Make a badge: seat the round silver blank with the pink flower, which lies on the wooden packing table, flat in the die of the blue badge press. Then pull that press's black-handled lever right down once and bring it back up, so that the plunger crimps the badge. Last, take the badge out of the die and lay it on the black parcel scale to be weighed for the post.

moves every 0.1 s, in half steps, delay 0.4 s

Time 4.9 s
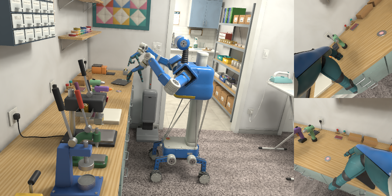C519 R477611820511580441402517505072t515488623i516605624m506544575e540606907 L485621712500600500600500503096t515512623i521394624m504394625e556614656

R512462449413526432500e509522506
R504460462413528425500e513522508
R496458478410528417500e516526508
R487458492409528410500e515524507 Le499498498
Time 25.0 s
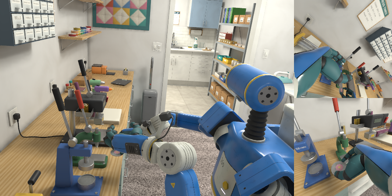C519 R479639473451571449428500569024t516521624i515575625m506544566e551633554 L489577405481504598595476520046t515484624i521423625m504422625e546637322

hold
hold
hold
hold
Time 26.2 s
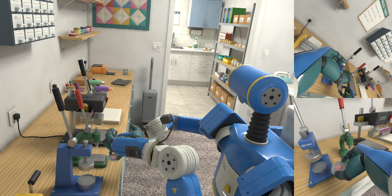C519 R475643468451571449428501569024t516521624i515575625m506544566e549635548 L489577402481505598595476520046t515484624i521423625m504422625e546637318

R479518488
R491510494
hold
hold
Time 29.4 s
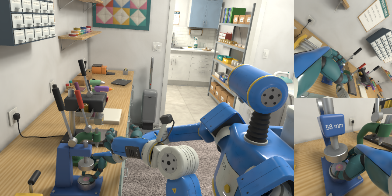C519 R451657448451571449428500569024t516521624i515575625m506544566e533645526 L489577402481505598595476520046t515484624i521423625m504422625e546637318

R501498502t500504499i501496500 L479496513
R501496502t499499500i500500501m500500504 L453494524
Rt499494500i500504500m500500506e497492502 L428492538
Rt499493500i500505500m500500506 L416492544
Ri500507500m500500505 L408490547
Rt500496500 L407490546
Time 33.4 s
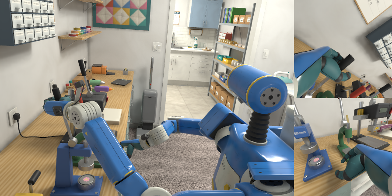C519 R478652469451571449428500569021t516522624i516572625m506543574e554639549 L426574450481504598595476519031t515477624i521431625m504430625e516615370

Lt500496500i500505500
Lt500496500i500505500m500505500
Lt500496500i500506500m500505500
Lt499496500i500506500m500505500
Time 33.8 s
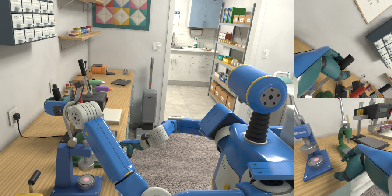C519 R478652469451571449428500569027t515518624i515576625m506544575e554639549 L426574450481504598595476519021t516472624i521437625m504436625e516615370

Lt499496500i500506500m500505500
Lt500495500i500501499m500505500
Lt500495500m500505500
Lt501494498i499508497m500501499
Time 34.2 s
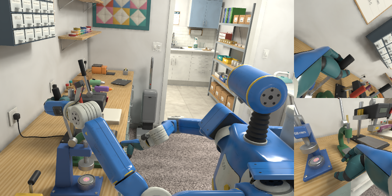C519 R478652469451571449428500569027t515518624i515576625m506544575e554639549 L426574450481504598595476519010t516468624i521443626m504442625e516615370

Lt502481492i499517494m500504497
Lt504470485i498526489m500508495
Lt504468482i497527486m501509494
Lt504470484m501506496
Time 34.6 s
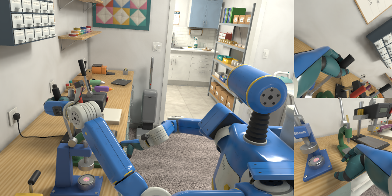C519 R478652469451571449428500569027t515518624i515576625m506544575e554639549 L426574450481504598595476519002t515463625i521444625m504448625e516615370

Li497527486
Li497526487m500503499
hold
hold
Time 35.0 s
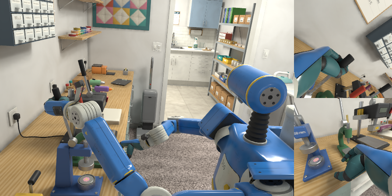C519 R478652469451571449428500569027t515518624i515576625m506544575e554639549 L426574451481504598595475519000t516458622i521447625m505454621e516615370

hold
hold
R504496495
Lt503472486i497527486
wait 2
L514494492500500510500
L527492493500500520500
L542490494500500527500e508536470
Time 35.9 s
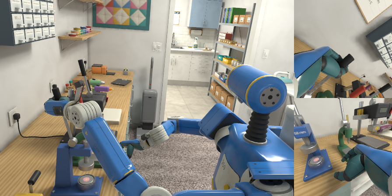C519 R478652469451571449428500569027t515518624i515576625m506544575e553639549 L426574451481504598595475519000t516459622i521447625m505454621e516615370

L554490493499500533500
L561492492500500537500
L564496493500500540500
L567502493501500542500
L567506493501500542500
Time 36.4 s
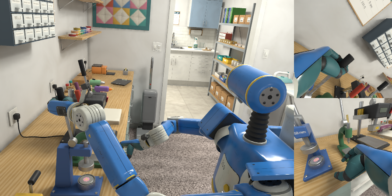C519 R478652469451571449428500569027t515518624i515576625m506544575e553639549 L430573451481503598597485519000t516459622i521447625m505454621e517619367

L567510493499500543500
L566514492500500544500
L564520493500500544500
L561522492501500542500
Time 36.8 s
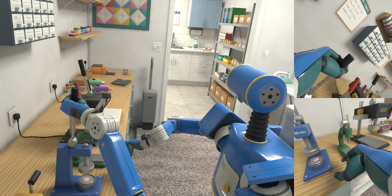C519 R478652469451571449428500569027t515518624i515576625m506544575e554639549 L442573451481498598598511519000t516459622i521447625m505454621e519630361

L560528491499500543500
L559532492499500543500
L556536491500500544500
L553538491502502543500
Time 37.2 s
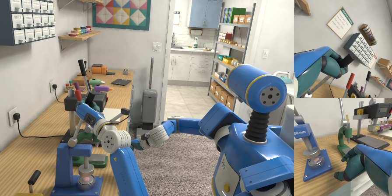C519 R478652469451571449428500569027t515518624i515576625m506544575e554639549 L454576451482493598590538519000t516459622i521447625m505454621e524643359

L547540490501502542500m500504498
L545544490501500542500
L540544490500500540500
L536544491500500537500
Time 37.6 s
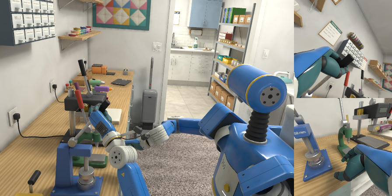C519 R478652469451571449428500569027t515518624i515576625m506544575e553639549 L465582452484490598576562519000t516459622i521447625m505454621e531654357

L530540490500500534500
L526538491501500532500
L520532490500500527500t502473486m499504497
L516526491499500523500e508512501
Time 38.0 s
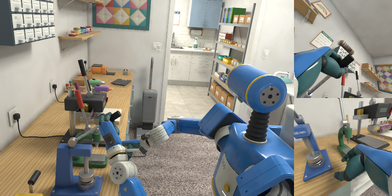C519 R478652469451571449428500569027t515518624i515576625m506544575e553639549 L473591452488486598556581518000t516459622i521447625m505454621e536661355

L513520491500500517500e507510502
L512520489501500514500
L512522489500500510500t504472485m501502499
L512522489499498508500
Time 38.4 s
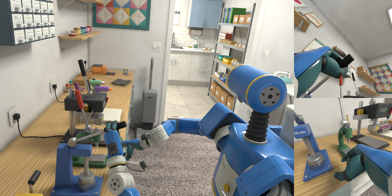C519 R478652469451571449428500569027t515518624i515576625m506544575e553639549 L478599452491484598538591518000t515459622i521447625m505454621e539663354

hold
hold
L509510489502498499500
L506502488501498492500
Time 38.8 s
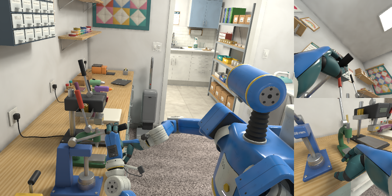C519 R478652469451571449428500569027t515518624i515576625m506544575e553639549 L478600452494483598530594518000t516456621i521443626m504453621e539663354

L502488489503498483500
L493472488502498476500
L483454487505498469500t504473485i497529486
L476444488504498465500
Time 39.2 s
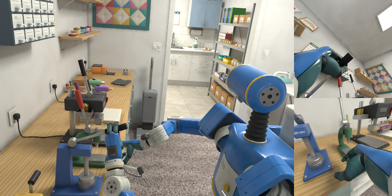C519 R478652469451571449428500569027t515518624i515576625m506544575e553639549 L478601452494485599530594517000t516455621i521441627m504452622e539663354

L472444488502498462500
L469448488500498460500i497527487
L465450489502498462500
L462452488502498462500
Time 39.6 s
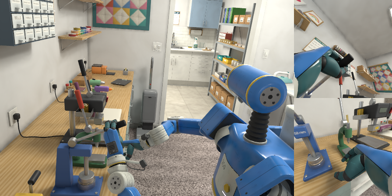C519 R479652469451571449428500569027t515518624i515576625m506544575e553639549 L476596452491485598545588517000t516457621i521445626m504453621e538662354

L457454489500498460500
L455458489502498459500
L452462488502498459500
L449466488502498459500e469444505
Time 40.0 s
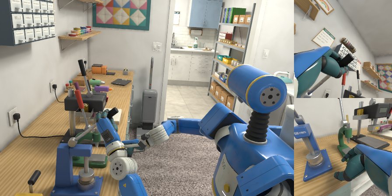C519 R479652469451571449428500569027t515518624i515576625m506544575e553639549 L469586452487488598567572518000t516457621i521445626m504454621e533657355

L446470487500498460500e471440504
L445472489500498460500e473438507
L442478488502498459500e475438510
L443482490500498460500e478438511
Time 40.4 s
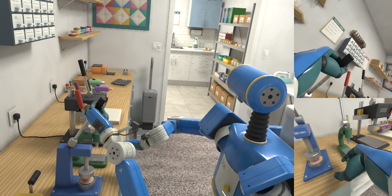C519 R478652469451571449428500569027t515518624i515576625m506544575e553639549 L459578452484491598585550518000t516457621i521445626m504454621e527648358

L442486488500498460500
L440490489500498460500
L443496490502498462500
L450498489501498464500
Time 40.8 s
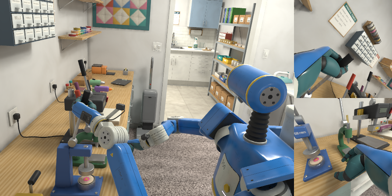C519 R478652469451571449428500569027t515518624i515576625m506544575e553639549 L448574451482496598595524518000t516457621i521445626m504454621e521635359

L457500489500498470500
L463502490500498473500
L474502492500498480500
L486500491499498488500
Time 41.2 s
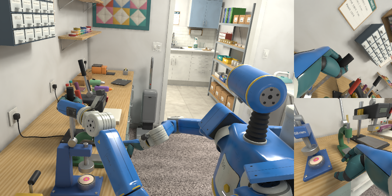C519 R478652469451571449428500569027t515518624i515576625m506544575e553639549 L435572451481500598598497519000t516457621i521445626m504454621e518623363

L496498491499498496500
hold
hold
hold
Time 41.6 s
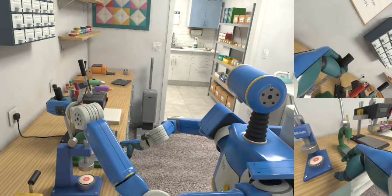C519 R478652469451571449428500569027t515518624i515576625m506544575e553639549 L427574451482504598596478519000t516457621i521445626m504454621e516615368

R481500484 Lt502485494i499514495m500501500
R460502472 L501496492500500500500t500499500i500501500m500501500
R440504459e451514457 Lt500502500i500498500m500498500
R433506455e447508452 Lt500503500i499497500m500496500
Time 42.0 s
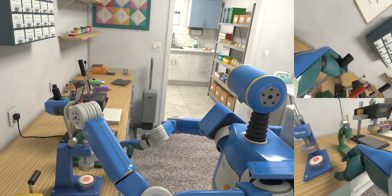C519 R478652469451571449428500569027t515518624i515576625m506544575e553639549 L426574451481504598595476519000t516457621i521445626m504454621e516614369

R432504451 Lt500511501i500486500m500483503
R435502448 L502498493t500527501i500475498m500473503
R443502450 Lt499527501i500481498
R453502453 Lt499514501i499491499m500485501
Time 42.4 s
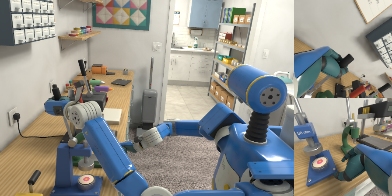C519 R470653464451571449428500569027t515518624i515576625m506544575e548641544 L426574451482504598595476519000t516460622i522442627m504453622e516614369

R463502460 Li499500500
R474502467 Lt500498501
R485506479
R494508492e495500494
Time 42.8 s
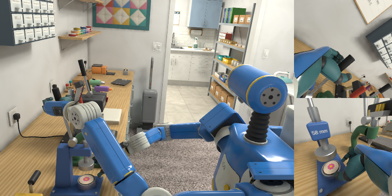C519 R457654454451571449428500569027t515518624i515576625m506544575e537643533 L426574450481504598595476519045t515484623i522421625m504427625e516614368

R500506497
hold
hold
hold
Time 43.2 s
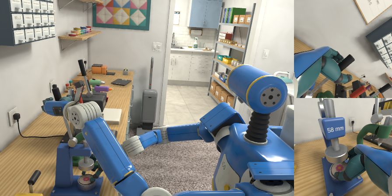C519 R451656448451571449428500569027t515518624i515576625m506544575e533644525 L426574450481504598595476519046t515484624i521422625m504423625e516614369

Rt499499500
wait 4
R501500502
hold
Rt498499500
hold
hold
Rt498505500i500495500
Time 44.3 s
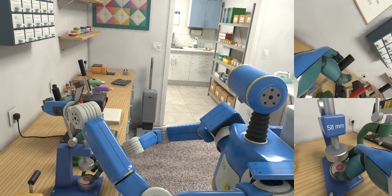C519 R451656448451571449428500569027t516518624i515576625m506544575e533644526 L426574450481504598595476519046t515484625i521422625m504423625e516614369

Rt499505500
Ri500495500
Rt499501500i500498500
Rt500505499i501494499m500500498
Rt500506499i501493499m500500497
Rm500500497
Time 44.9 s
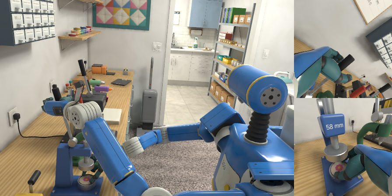C519 R451657448451571449428500569024t516519625i515573626m506544574e533644526 L426574450481504598595476519046t515484625i521422625m504423625e516614369

Rm500500497
R502498499t500504499i500495499m500500497
R502500499i500496499m500500497
hold
R502502499
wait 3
Rt499506499i500494499m500500499
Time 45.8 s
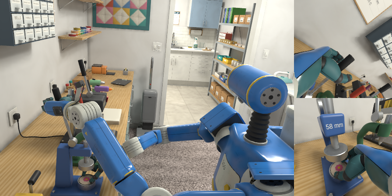C519 R451657448451571449428500569024t516519624i515573625m506544568e533644526 L426574450481504598595476519046t515484625i521422625m504423625e516614369

hold
Rm500501498
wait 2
Rt499504500i500497500m500499501
Rt499498500i500503500m500499505
Rt499495500i500507500m500500506
Rt499494500i500508500m500500506
Rt498493500i499508500m500500504
Rt498492500i499509500
Rt498491500i499509500
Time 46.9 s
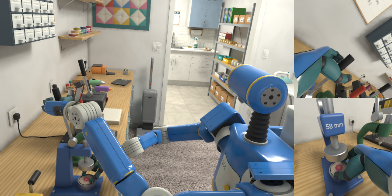C519 R451657448451571449428500569024t516519624i516573625m506543569e533644526 L426574450481504598595476519046t515484625i521422625m504423625e516614369

Ri499510500
Rt497490501i499510500
Ri499511500
Rt497495500i499511500
Rt500503500
Ri499510500
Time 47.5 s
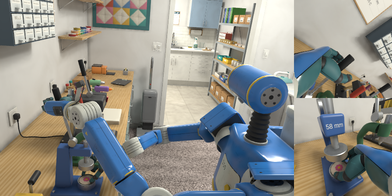C519 R451657448451571449428500569027t517517624i516576625m506544574e533644526 L426574450481504598595476519046t515484625i521422625m504423625e516614369

Rt501504500i499511500
hold
hold
R497496502
R497492502i499511500
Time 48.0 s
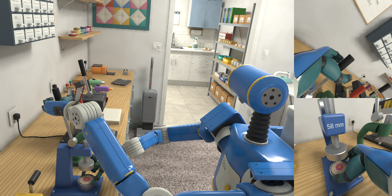C519 R452657448451571449428500569035t514511625i515579625m506544574e533644526 L427574450481504598595476519046t515484625i521422625m504423625e516614369

R498486504i499511500
R501482502i500497500
Ri500492500
Ri500492500
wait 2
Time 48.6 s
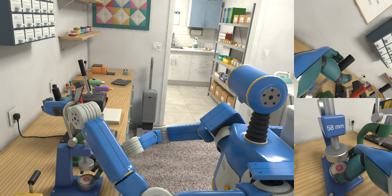C519 R451656448451571449428500569039t515513625i514589625m506544574e533644526 L426574450481504598595476519046t515484625i521422625m504423625e516614369

hold
Rt500503500i500495500
hold
Rt500503500
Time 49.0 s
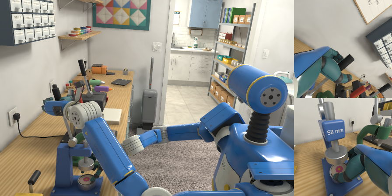C519 R451654448451571449428500569035t515513625i514582625m506544574e532643526 L426574450481504598595476519046t515484625i521422625m504423625e516614369

Ri501497500
Rt501513498i502486498m500500498
Rt501505499i501495499m500500499
Rt500499500i500503500m500500501
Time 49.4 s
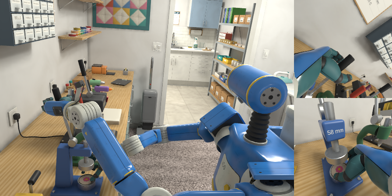C519 R451654448451571449428500569030t515515625i515577625m506544574e532643526 L426574450481504598595476519046t515484625i521422625m504423625e516614369

Rm500500501
hold
hold
R500502500
R500506500
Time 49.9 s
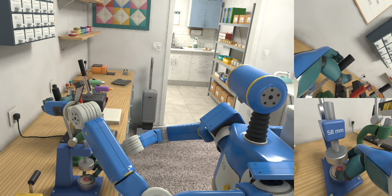C519 R451654448451571449428500569020t515522624i516571624m506543573e532643526 L426574450481504598595476519046t515484625i521422625m504423625e516614369

R501510502
R503508500
hold
R502500499
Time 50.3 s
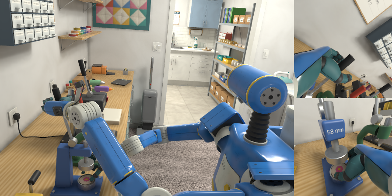C519 R451655448451571449428500569027t515517624i515576625m506543574e532643526 L426574450481504598595476519046t515484625i521422625m504423625e516614369

hold
hold
hold
Rt500505500i500496500
hold
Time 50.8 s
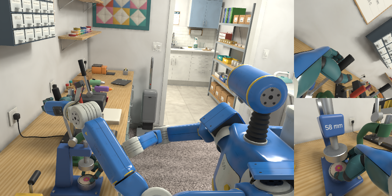C519 R451657449451571449428500569027t515517624i516576625m506543574e533644526 L426574450481504598595476519046t515484625i521422625m504423625e516614369

Rt500505500
Rt499500500i500501500
Rt500504500i500497500m500500499
Rt500506499i500495499m500500497
hold
Rm500500497
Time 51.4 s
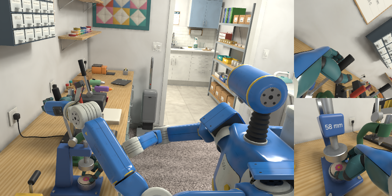C519 R451657449451571449428500569024t516520625i516574625m506543574e533644526 L426574450481504598595476519046t515484625i521422625m504423625e516614369

Rt500504499i500497500m500500497
R502500499i500496500m500500497
Ri500497500m500500497
R502502499
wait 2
Ri500496499
